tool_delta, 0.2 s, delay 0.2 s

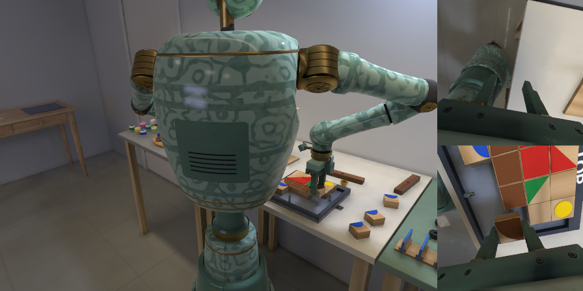R 334 555 904, 0 100 0, 72 0 70, 43. L -38 542 1092, 0 100 1, 77 -1 64, 49. Base. Camera 628, -2 38 92, 100 4 0

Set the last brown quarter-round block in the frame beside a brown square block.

R506501531500500501490 L500500500500500500501 B500500500
